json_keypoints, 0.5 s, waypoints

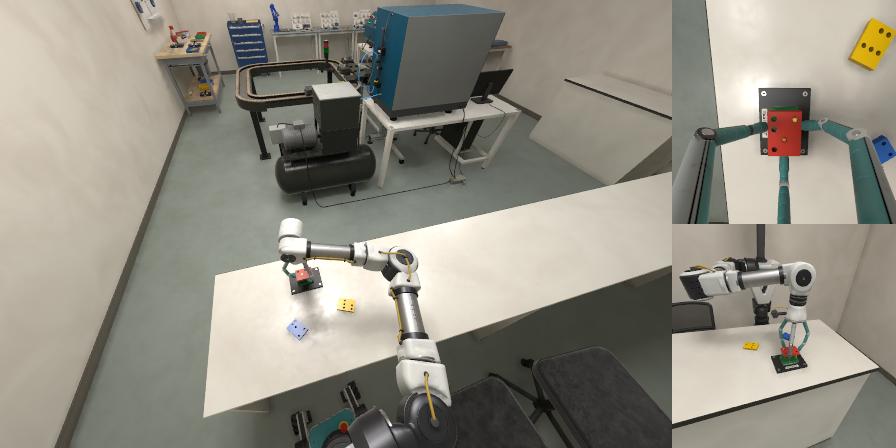R 627 -93 71, 0 -2 -100, -79 62 -1, 55, tips 0 -33 199, 31 17 200, -29 17 199. Camera 145 -38 944, 59 -26 -76, -41 -91 0
{"arm": {"points": [627.0, -91.4, 191.1, 656.7, -116.3, 71.5, 598.1, -70.2, 70.6], "thumb": [0.0, -32.7, 199.0], "index": [30.5, 16.7, 199.6], "middle": [-28.9, 16.9, 199.3]}}

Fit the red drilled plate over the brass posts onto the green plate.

{"arm": {"points": [627.3, -92.0, 162.2, 651.1, -112.3, 42.5, 604.2, -75.5, 41.8], "thumb": [0.0, -23.8, 197.4], "index": [18.4, 9.1, 196.3], "middle": [-19.1, 9.9, 196.7]}}
